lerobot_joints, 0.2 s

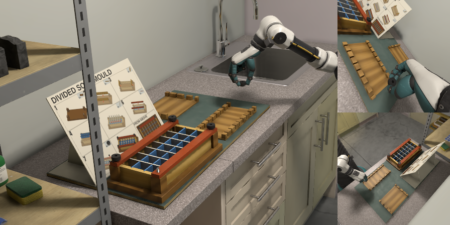R joints 25 25 100 17 -88 14, 536 -381 132, 0 0 -100, 98 -21 0, 18, tips 14 28 124, 24 60 125, 6 62 125, -10 42 56, -22 42 51. Torso joints 451. Base. Camera 1059 1423 815, -12 -91 -39, -99 16 -6
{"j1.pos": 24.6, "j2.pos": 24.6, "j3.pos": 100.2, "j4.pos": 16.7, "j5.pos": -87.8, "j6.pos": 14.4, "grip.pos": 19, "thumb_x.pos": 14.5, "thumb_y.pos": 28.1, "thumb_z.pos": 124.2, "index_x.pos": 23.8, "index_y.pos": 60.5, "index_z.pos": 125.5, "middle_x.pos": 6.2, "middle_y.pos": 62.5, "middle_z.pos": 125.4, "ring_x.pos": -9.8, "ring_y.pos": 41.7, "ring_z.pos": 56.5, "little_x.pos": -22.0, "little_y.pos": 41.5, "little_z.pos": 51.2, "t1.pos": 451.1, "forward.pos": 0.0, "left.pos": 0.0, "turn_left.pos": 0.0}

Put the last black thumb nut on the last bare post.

{"j1.pos": 29.8, "j2.pos": 22.8, "j3.pos": 97.9, "j4.pos": 19.8, "j5.pos": -90.1, "j6.pos": 6.9, "grip.pos": 4, "thumb_x.pos": 17.0, "thumb_y.pos": 42.1, "thumb_z.pos": 120.3, "index_x.pos": 23.0, "index_y.pos": 53.2, "index_z.pos": 123.0, "middle_x.pos": 6.2, "middle_y.pos": 57.5, "middle_z.pos": 123.2, "ring_x.pos": -9.8, "ring_y.pos": 42.6, "ring_z.pos": 55.5, "little_x.pos": -21.4, "little_y.pos": 40.8, "little_z.pos": 51.9, "t1.pos": 451.1, "forward.pos": 0.0, "left.pos": -0.1, "turn_left.pos": 0.0}
